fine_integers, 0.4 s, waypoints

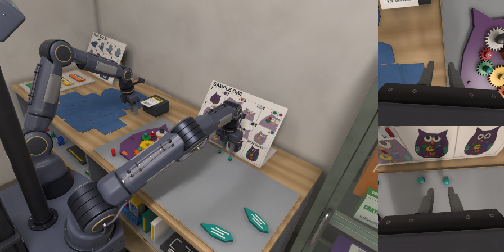R 706 -238 79, 19 1 -98, 3 -100 -1, 29. L 562 265 112, 21 -4 -98, -17 -99 0, 29. Base. Camera -141 -694 799, 65 53 -55, 67 -74 7
70571,-23833,7919,-31164,-495,-2956,2879,56228,26523,11235,30925,-2667,3276,2897,0,0,0

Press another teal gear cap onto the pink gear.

72090,-25312,5002,-31181,-68,-3245,2879,56231,26511,11230,30924,-2669,3264,2897,5,-10,-1
